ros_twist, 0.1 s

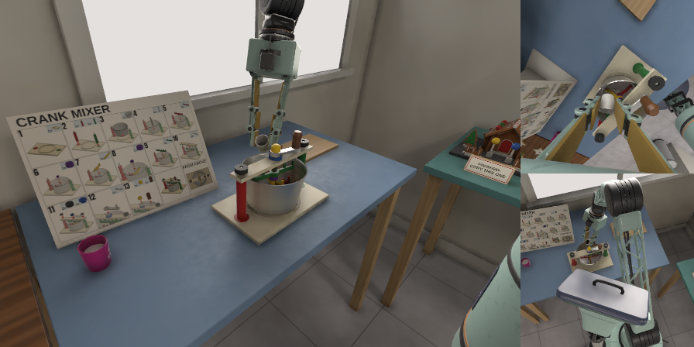R 630 297 178, -23 22 -95, -68 -73 0, 35. Base. Camera -10 607 488, 78 -37 -51, -41 -91 3

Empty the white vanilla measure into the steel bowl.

twist: {linear: {x: -0.009, y: 0.008, z: 0.019}, angular: {x: -0.46, y: -0.57, z: 0.02}}
gripper: {position: 0.031}
cmd_vel: {linear: {x: 0.000, y: 0.000}, angular: {z: 0.00}}
